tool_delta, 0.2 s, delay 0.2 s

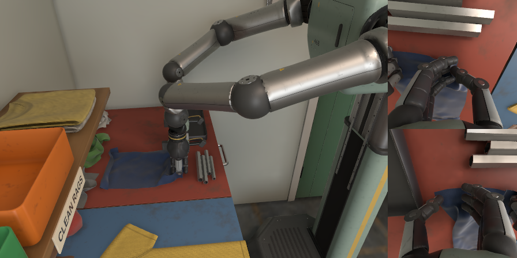R -72 691 935, 1 100 -8, 13 -8 -99, 36, tips 0 -27 145, 23 26 146, 0 26 147, -23 26 147. L -70 685 786, -1 100 2, 5 2 -100, 0, tips 0 4 143, 23 1 143, 0 -12 147, -23 0 143. Base. Camera 1511, -1 54 84, 100 3 0

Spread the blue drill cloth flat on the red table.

R500499502500500500502t500498501i500500500m500500500r500500500 L500493497t500489494i500500500m500512496r500500499
